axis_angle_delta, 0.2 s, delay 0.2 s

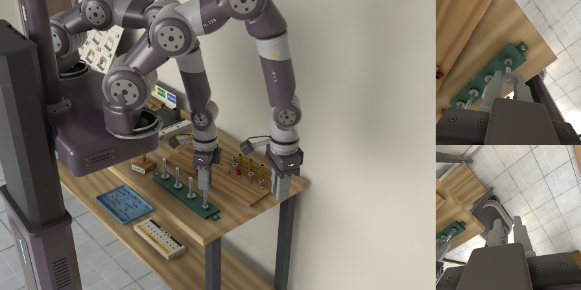R 320 -419 979, 0 1 -100, -34 -94 0, 20. L 300 -134 854, 0 0 -100, -77 -64 0, 24. Base. Camera -435 -1180 1749, 51 69 -52, 80 -60 0

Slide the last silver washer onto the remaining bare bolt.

right position: 0.0 0.0 0.0
left position: 0.0 0.0 -1.6; gripper: 1.9
base: 0.0 0.0 0.0
